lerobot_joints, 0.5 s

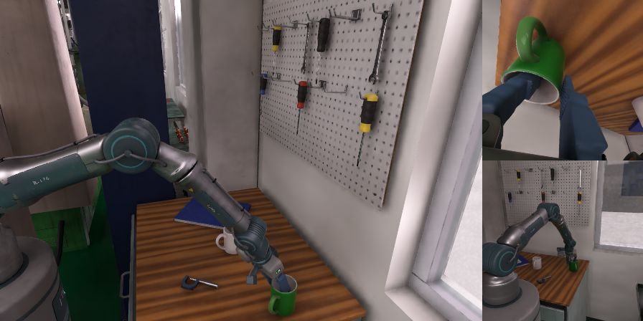R joints 20 64 76 36 22 -62, 751 -207 71, 42 8 -91, -18 98 1, 36. Torso joints 351. Camera 305 -793 757, 45 82 -35, 88 -48 1
{"j1.pos": 20.2, "j2.pos": 63.9, "j3.pos": 76.0, "j4.pos": 36.1, "j5.pos": 21.9, "j6.pos": -62.2, "grip.pos": 40, "t1.pos": 350.8}

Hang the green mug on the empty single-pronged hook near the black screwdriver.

{"j1.pos": 17.8, "j2.pos": 63.9, "j3.pos": 76.2, "j4.pos": 24.1, "j5.pos": 17.3, "j6.pos": -38.5, "grip.pos": 40, "t1.pos": 350.8}
